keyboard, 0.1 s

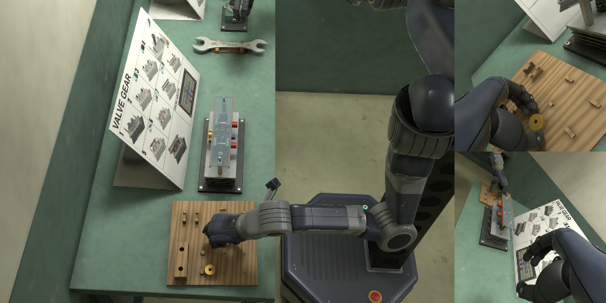R 46 994 1145, -13 96 -26, -41 -29 -86, 32, tips 15 24 124, 24 70 125, 6 70 125, -10 40 66, -21 39 59. L -5 1182 542, 0 100 1, 95 0 -31, 31, tips 15 -24 125, 24 -70 126, 6 -70 125, -10 -40 66, -21 -39 59. Base. Camera 1217, 0 83 56, 100 0 0

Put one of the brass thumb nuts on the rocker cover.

L> f2 x1
